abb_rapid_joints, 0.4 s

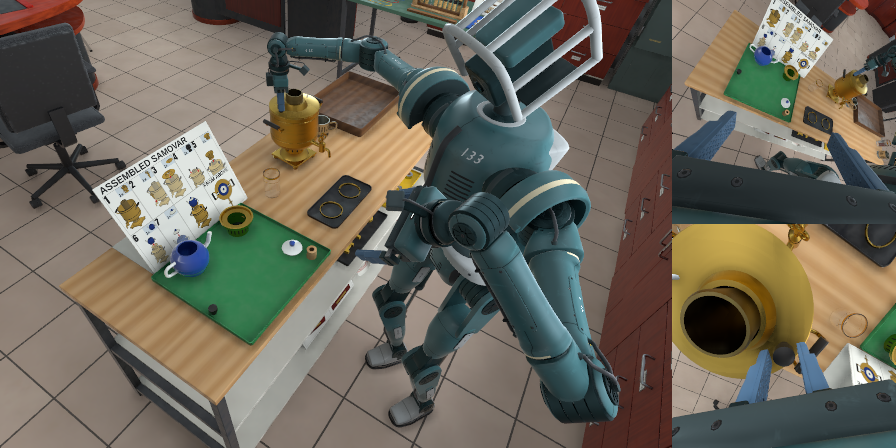R joints 29 87 -31 62 -91 88 163, 335 -687 268, -1 1 -100, 16 99 1, 32. L joints 69 64 -28 124 -66 82 24, 373 171 533, 28 -69 -66, -69 -62 36, 110. Torso joints 492. Base. Camera 648 611 1056, -28 -64 -72, -94 33 7
T_ROB_R: MoveAbsJ [28.6,87.0,-30.7,62.2,-91.2,87.8,162.6], vmax, fine, tool0;
T_ROB_R: g_MoveTo 31.7;
T_ROB_L: MoveAbsJ [68.8,64.0,-27.8,123.7,-66.5,82.2,23.8], vmax, fine, tool0;
T_ROB_L: g_MoveTo 110.0;
Set_torso [492.4];
Set_base [0.0,0.0,0.0];

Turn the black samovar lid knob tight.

T_ROB_R: MoveAbsJ [28.7,87.5,-30.4,62.6,-91.1,88.2,129.2], vmax, fine, tool0;
Set_base [-0.1,0.0,0.0];
